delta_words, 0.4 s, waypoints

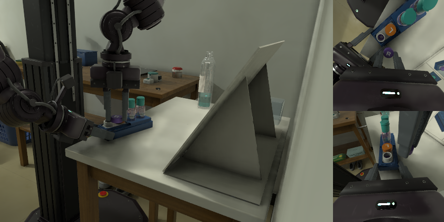R -155 271 628, 61 47 64, 72 0 -69, 57. L -111 216 605, 0 100 0, 100 0 7, 28. Base. Camera 289, 2 31 95, 100 -5 0

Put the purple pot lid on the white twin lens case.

R down 1 tipaway 0 close 10 L left 12 up 1 away 16 close 28 B500500500
